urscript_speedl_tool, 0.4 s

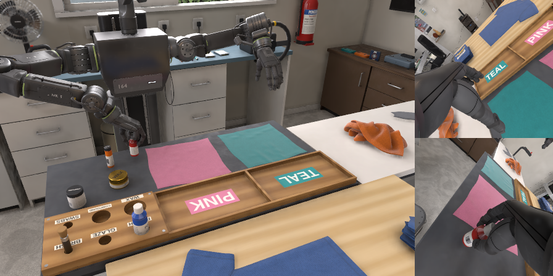R -264 549 948, 0 100 0, 98 0 20, 21, tips 13 22 104, 20 55 106, 5 56 105, -8 34 51, -17 33 47. L 194 372 1046, 0 100 0, -37 0 93, 81, tips 13 10 103, 18 -89 104, 3 -90 105, -11 -90 102, -24 -88 86. Base. Camera 618, 0 49 87, 100 1 0

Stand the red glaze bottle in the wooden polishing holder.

speedl(in_tool([-0.147, -0.026, -0.061, 0.00, 0.00, 0.54]), a=5) # right
rq_move(235) # right
set_thumb([0.000, 0.000, 0.000]) # right
set_index([0.000, 0.000, 0.000]) # right
set_middle([0.000, 0.000, 0.000]) # right
set_ring([0.000, 0.000, -0.003]) # right
set_little([-0.002, 0.000, -0.005]) # right
speedl(in_tool([0.000, 0.000, 0.000, 0.00, 0.00, 0.00]), a=5) # left
rq_move(0) # left
set_thumb([0.000, 0.000, 0.000]) # left
set_index([0.000, 0.000, 0.000]) # left
set_middle([0.000, 0.000, 0.000]) # left
set_ring([0.000, 0.000, 0.000]) # left
set_little([0.000, 0.000, 0.000]) # left
set_base([0.000, 0.000, 0.000])
